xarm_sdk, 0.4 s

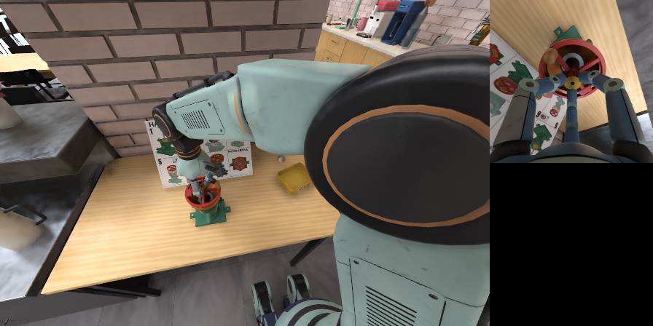R 376 287 195, 0 1 -100, -43 90 1, 20, tips 0 -18 146, 19 10 147, -12 9 145. Base. Camera 56 198 638, 66 -11 -74, -17 -99 0
arm.set_servo_cartesian([376.4, 287.1, 195.2, 179.7, 0.4, -154.8])
arm.set_gripper_position(121)
arm.move_thumb(0.0, -17.7, 146.0)
arm.move_index(19.0, 9.8, 146.8)
arm.move_middle(-12.5, 8.5, 145.3)
base.move(0.0, 0.0, 0.0)

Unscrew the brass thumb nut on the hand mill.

arm.set_servo_cartesian([372.8, 284.7, 197.6, 179.9, 0.3, -103.2])
arm.set_gripper_position(32)
arm.move_thumb(0.0, -2.0, 138.1)
arm.move_index(0.3, -11.6, 132.8)
arm.move_middle(2.5, 6.6, 138.4)
base.move(-0.2, -0.2, 0.0)
